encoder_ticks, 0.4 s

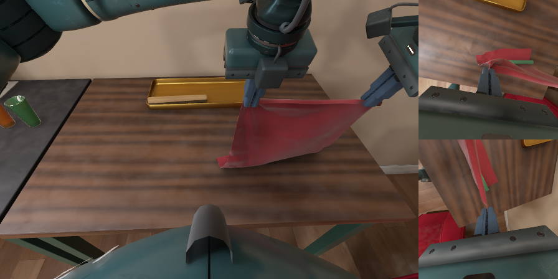R joints 91 69 -65 120 -89 102 -41, 412 -300 212, 27 0 -96, 96 2 27, 2. L joints 106 1 -81 93 -89 100 94, 402 -75 219, 26 2 -96, 4 -100 -1, 2. Torso joints 330. Base. Head 0 48. Camera 108 0 436, 67 0 -74, 0 -100 0
3083,2835,1310,3415,1039,3212,1580,2,3252,2064,1123,3106,1036,3185,3116,2,330,0,0,2048,2048,2594

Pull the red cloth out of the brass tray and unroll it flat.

3159,2766,1343,3317,1017,3261,1541,4,3358,2056,1120,3013,1050,3183,3034,5,329,0,0,2048,2048,2594
